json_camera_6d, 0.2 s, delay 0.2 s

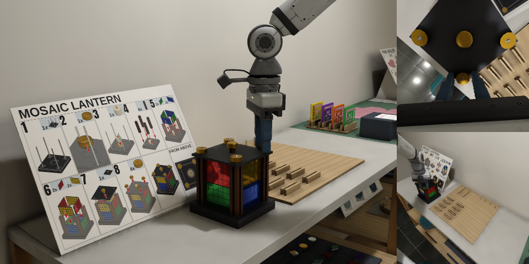R 143 27 975, 2 97 25, -16 -24 96, 32. Camera 423, -2 -97 -24
{"arm": {"position": [0.143, 0.027, 0.975], "rotation": [-0.987, 0.060, -0.152, -0.162, -0.240, 0.957], "gripper": 0.032}}

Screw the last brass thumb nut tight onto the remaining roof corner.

{"arm": {"position": [0.143, 0.027, 0.974], "rotation": [-0.508, 0.221, -0.833, -0.861, -0.110, 0.496], "gripper": 0.032}}
